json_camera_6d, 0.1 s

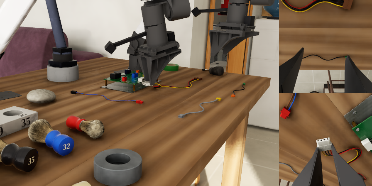R 27 -35 883, 17 91 37, -50 -24 83, 21. L 247 -129 1004, -5 96 27, 66 -17 73, 75. Camera 239, 3 -97 -26
{"right": {"position": [0.027, -0.035, 0.883], "rotation": [-0.851, 0.328, -0.410, -0.495, -0.243, 0.834], "gripper": 0.021}, "left": {"position": [0.247, -0.129, 1.004], "rotation": [-0.748, -0.211, 0.630, 0.662, -0.169, 0.730], "gripper": 0.075}}

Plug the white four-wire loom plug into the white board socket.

{"right": {"position": [0.033, -0.039, 0.890], "rotation": [-0.909, 0.284, -0.306, -0.379, -0.254, 0.890], "gripper": 0.011}, "left": {"position": [0.247, -0.129, 1.003], "rotation": [-0.747, -0.211, 0.630, 0.663, -0.169, 0.730], "gripper": 0.075}}
